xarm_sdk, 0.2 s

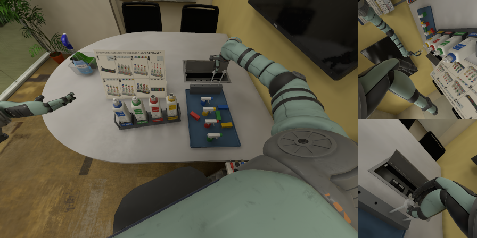R 610 -519 203, 0 0 -100, 87 -50 0, 22, tips 12 22 104, 20 56 106, 5 56 105. L 516 224 341, 87 -35 -34, 37 93 0, 81, tips 13 10 103, 18 -89 104, 3 -90 105. Base. Head -24 53. Camera 103 -30 650, 49 -24 -84, -40 -92 3
right.set_servo_cartesian([610.0, -518.6, 203.1, 179.8, 0.0, 60.3])
right.set_gripper_position(228)
right.move_thumb(12.4, 22.1, 104.3)
right.move_index(19.9, 56.5, 105.7)
right.move_middle(5.2, 56.1, 105.3)
left.set_servo_cartesian([516.3, 223.5, 341.3, -179.7, 70.0, 158.6])
left.set_gripper_position(850)
left.move_thumb(12.8, 10.4, 103.3)
left.move_index(17.8, -89.0, 104.3)
left.move_middle(3.4, -89.5, 105.2)
base.move(0.0, 0.0, 0.0)
head.move(-23.7, 52.6)

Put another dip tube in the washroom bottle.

right.set_servo_cartesian([610.1, -518.6, 199.0, 179.8, 0.0, 60.3])
right.set_gripper_position(121)
right.move_thumb(12.4, 27.3, 104.3)
right.move_index(19.9, 49.8, 105.8)
right.move_middle(5.2, 51.0, 105.4)
left.set_servo_cartesian([516.2, 223.6, 341.3, -179.7, 70.1, 158.6])
left.move_thumb(12.7, 10.3, 103.3)
base.move(0.1, -0.1, 0.0)
